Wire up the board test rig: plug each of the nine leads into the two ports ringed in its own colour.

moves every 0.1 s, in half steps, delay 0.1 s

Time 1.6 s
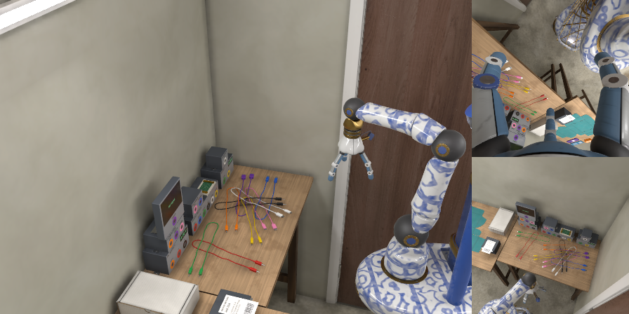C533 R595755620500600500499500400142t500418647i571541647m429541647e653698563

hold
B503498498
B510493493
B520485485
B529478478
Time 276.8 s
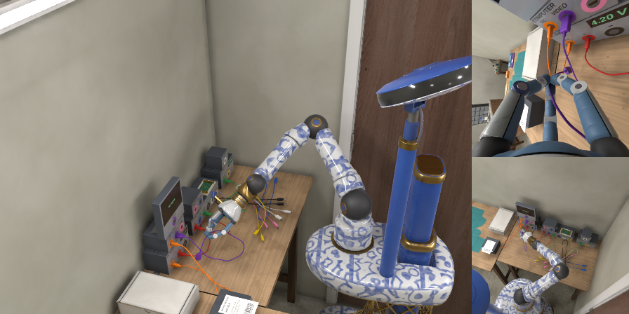C533 R465801593430550450541587529000t500492648i507504648m492505649e569734665

hold
hold
hold
hold
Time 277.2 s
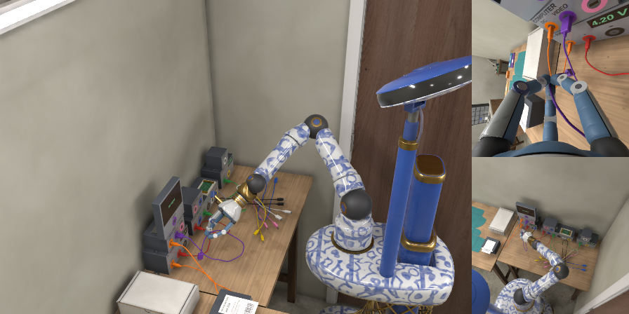C533 R465801593430550450541587529000t500492648i507504648m492505649e569734665

hold
hold
R506492505
R513484508500504500500
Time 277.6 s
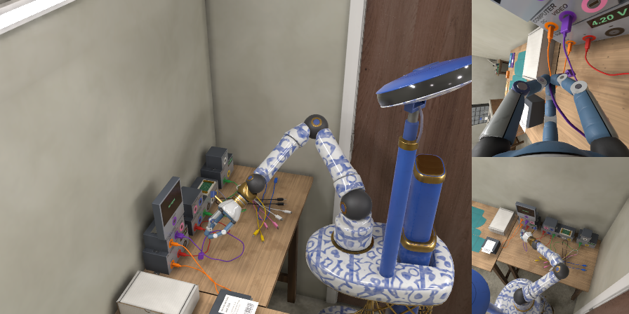C533 R465801593430550450540587529000t500492648i507504648m492505649e569734665

R526478515499510498500
R534482523501514497500
R539504530501518497500
R536530533503520495500
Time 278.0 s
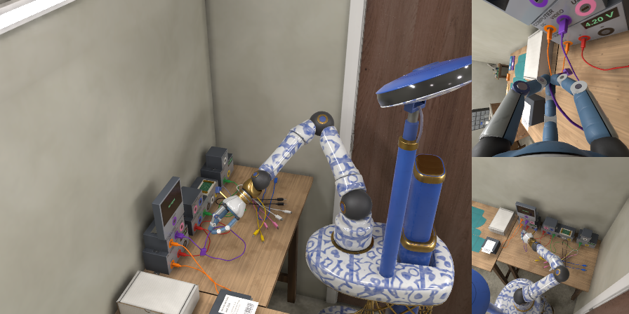C533 R469798596427551454543586527000t500492648i507504648m492505649e576731665

R530550528502518493500
R523560518504514492500
R518566511504510492500
R519568509503506491500
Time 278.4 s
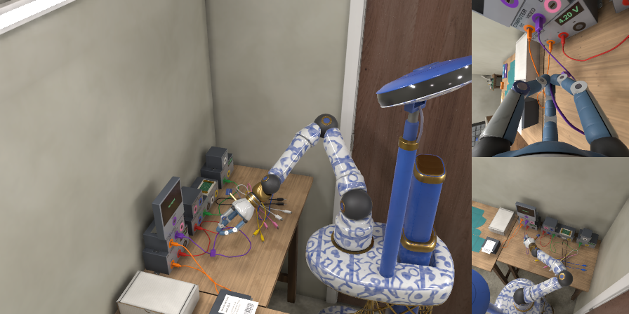C533 R476807602424554465549584523000t500492648i507504648m492505649e580739672

R524566509505504490500
R529562512505502490500
R534558514505500490500
R539554517505500488500
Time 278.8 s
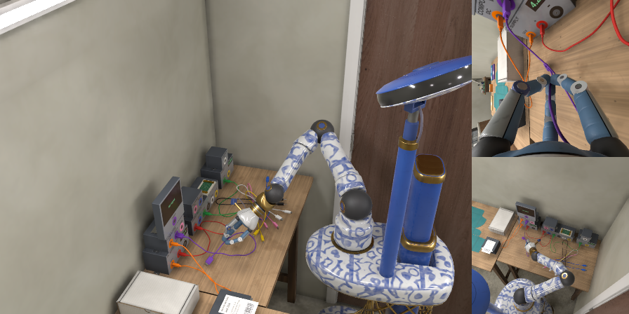C533 R481820604426560469555580523000t500492648i507504648m492505649e578747675

R538546515505500490500
R533536512504500492500
R526526510503500495500
R519518509503500495500t500516492i484491489m519489488
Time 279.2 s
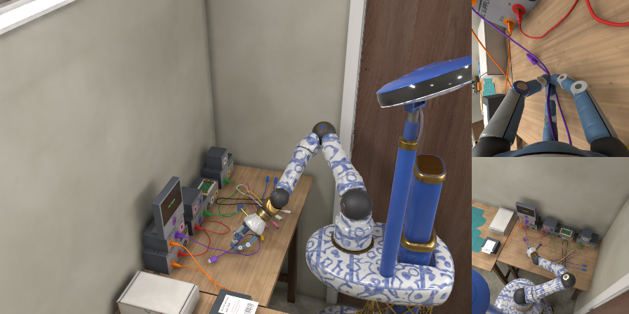C533 R488830607430565470560576525000t500492648i507504648m492505649e580749677

R510510505t500508495i491495493m512493492
Rt500494497i504502497m498501496
Rt500484498i513507499m488507498
Rt500482499i515509500m486508499
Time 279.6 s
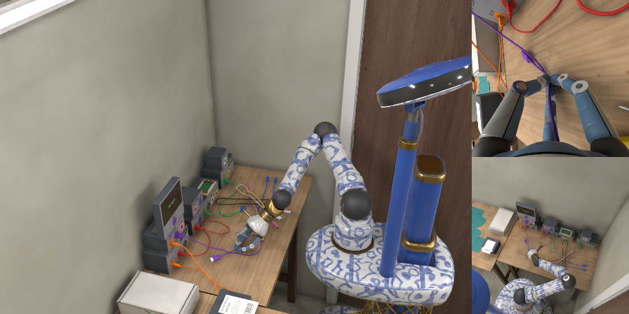C533 R491833608432567471562574526001t500492647i507504647m492505648e581750678

Ri513508501m486508501
Rt500495500i506504500m493504500
Rm498501500
Rt500501500
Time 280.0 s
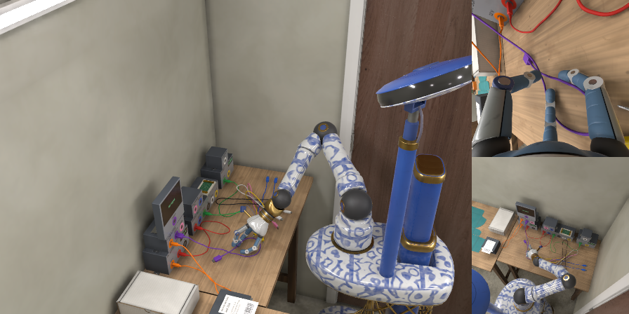C533 R491833608432567471562574526033t500475646i521512646m479512646e581749678

hold
hold
hold
R500498500i500501501m500500501
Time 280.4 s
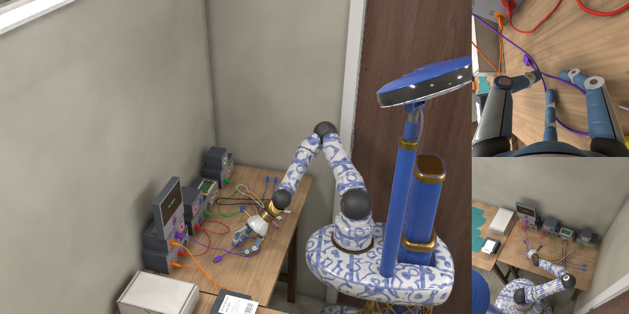C533 R491833608432567471562574526033t500475646i521512646m479512646e581749678

R500492500
R499484498
R490472495
R478464490
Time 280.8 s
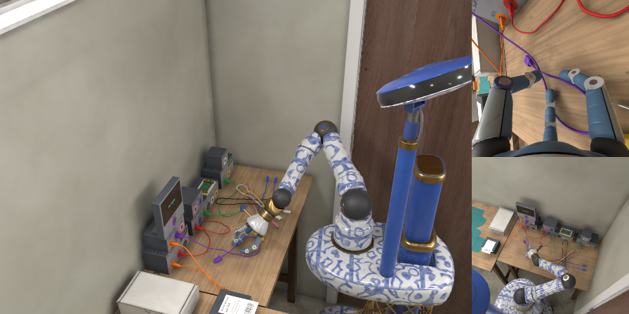C533 R491831608432567471562574526034t500476646i522513647m479512647e581747677

R463466482i500499499m500500499
R453474479
R456486480
R466494486
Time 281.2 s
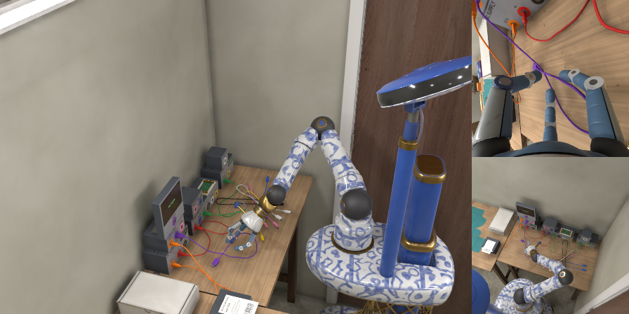C533 R484825605432567471562574526033t500476646i521512646m479512646e576740671

R482498491
R492498496
hold
hold
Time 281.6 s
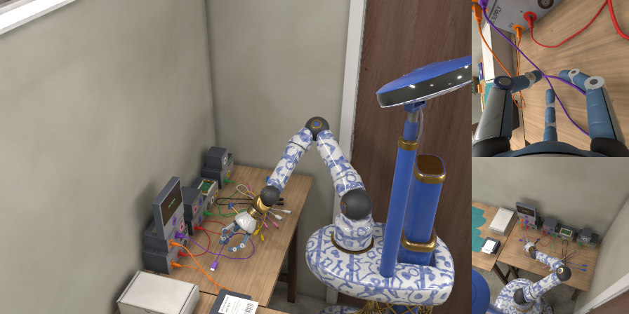C533 R479824603432567471562574526033t500476646i521512646m479512646e571739669

hold
R499502503500494500500
R495502504500488500500
R491502505500478500500
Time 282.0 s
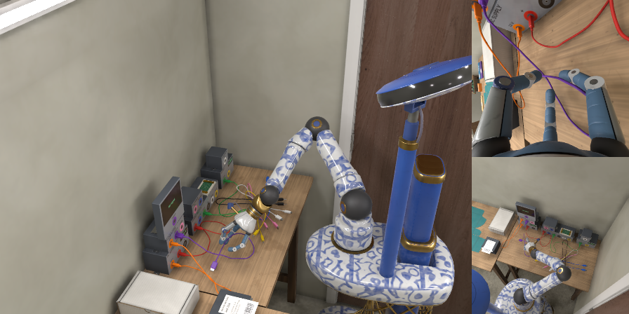C533 R479824603433567469561574528033t500476646i521512646m479512646e571739669

R487502506500470500500
R485504505498464501500
R482504504498460501500
R482502502500458500500
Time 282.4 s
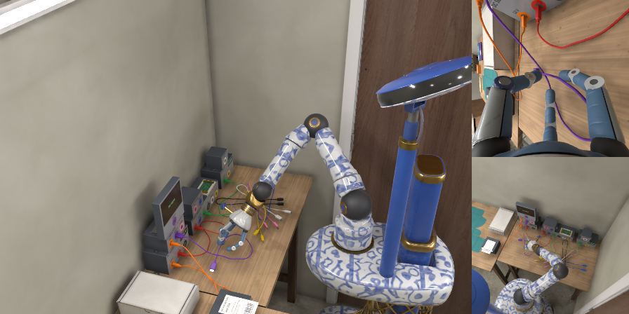C533 R477825604441567455554574540033t500476646i521512646m479512646e569733664

R482500497501456502500
R482500491500456500500
R481502485500458500500
R474500472500462500500
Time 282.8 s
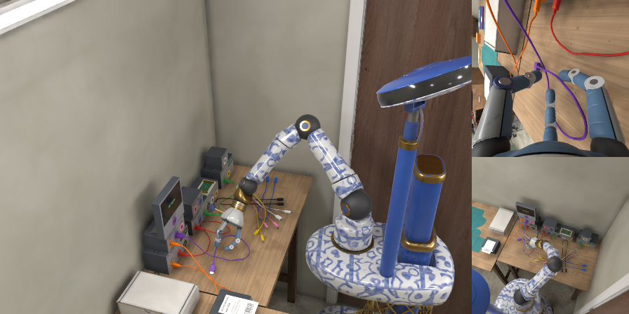C533 R473825603457567439538574555033t500476646i521512646m479512646e560729655

R472496465500470500500
R472494465500480500500
R476494470500488500500
R483496478500494500500
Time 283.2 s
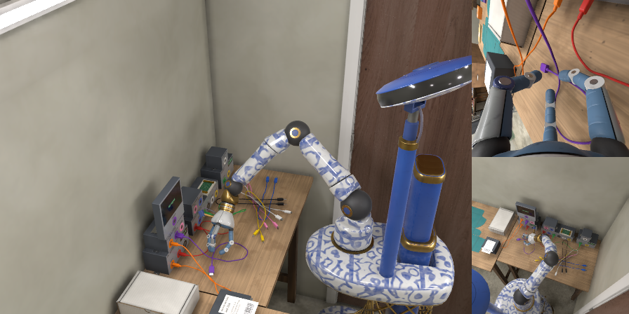C533 R468825596470567432527574561033t500476646i521512646m479512646e550732650

R491496486
R496498493
R497498497500500500500
hold
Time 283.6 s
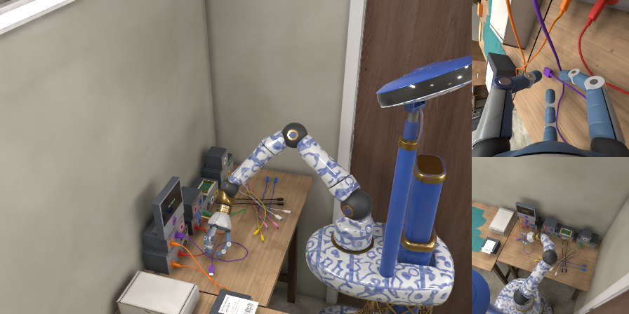C533 R466824594472567431526574562033t500476646i521512646m479512646e547733647

hold
hold
R506496492502496499500
R509490482506490498500
R505488469510486497500
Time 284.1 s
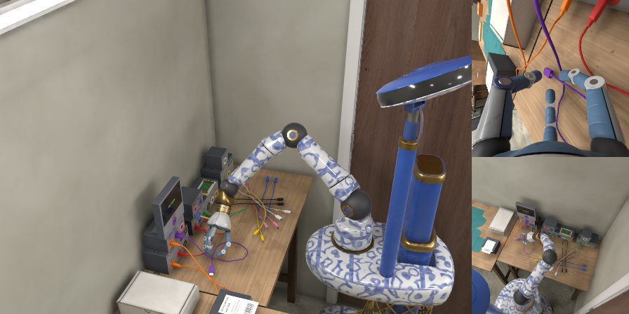C533 R466824593473567431525574562033t500476646i521512646m479512646e547732647

R497494459511482496500
R490506457511482496500
R488518462510484497500
R492526475506490498500
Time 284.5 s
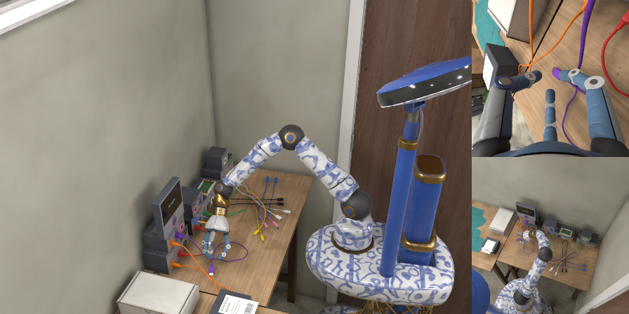C533 R466823585482573434519569570033t500476646i521512646m479512646e542731639

R496528487504496499500
R499520496503498501500
R499512498
R500506500
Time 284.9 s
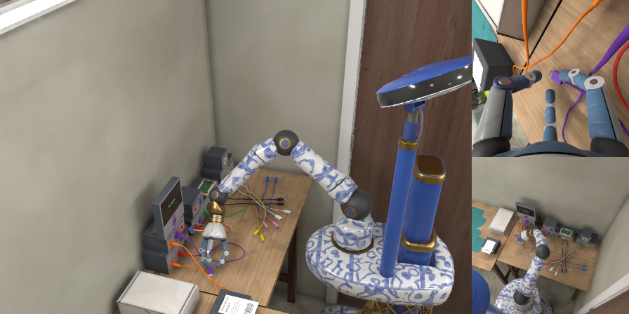C533 R465829582486575435516566573033t500476646i521512646m479512646e538734636

hold
R500500500
hold
hold
R491504497498488501500t500498500i501501500m499501500e483528505
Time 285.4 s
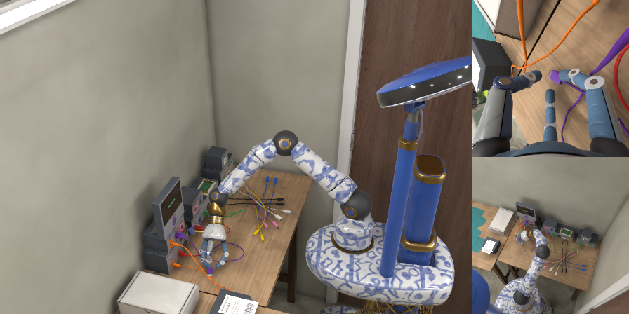C533 R465829582486575436516566573033t500476646i521512646m479512646e538734636

R483508493494476500500e472546505
R486512496494480500500t500499500
R496512499
R500512500
